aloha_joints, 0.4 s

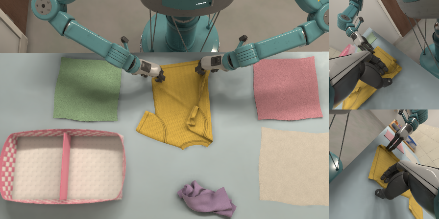R joints 65 56 -77 118 80 -48 -26, 408 -139 796, 1 2 -100, 18 98 2, 32, tips 15 23 125, 21 70 125, 4 70 126. L joints 77 46 -89 117 85 -49 -27, 388 81 812, 0 0 -100, 4 100 0, 22, tips 15 -28 124, 21 -65 125, 4 -66 125. Torso joints 241. Base. Camera 843 -85 2042, -23 0 -97, 0 100 0
[1.349, 0.810, -1.549, 2.046, 1.478, -0.859, -0.476, 0.23, 0.015, -0.028, 0.124, 0.021, -0.065, 0.125, 0.004, -0.066, 0.125, 1.132, 0.980, -1.348, 2.052, 1.399, -0.841, -0.448, 0.34, 0.015, 0.023, 0.125, 0.021, 0.070, 0.125, 0.004, 0.070, 0.126, 0.241, 0.000, 0.000, 0.000]

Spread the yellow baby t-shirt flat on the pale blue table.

[1.329, 0.804, -1.557, 2.028, 1.464, -0.844, -0.488, 0.23, 0.015, -0.028, 0.125, 0.021, -0.066, 0.125, 0.004, -0.065, 0.126, 1.131, 0.978, -1.349, 2.050, 1.397, -0.842, -0.447, 0.34, 0.015, 0.023, 0.125, 0.021, 0.071, 0.125, 0.004, 0.071, 0.126, 0.241, 0.000, 0.000, 0.000]
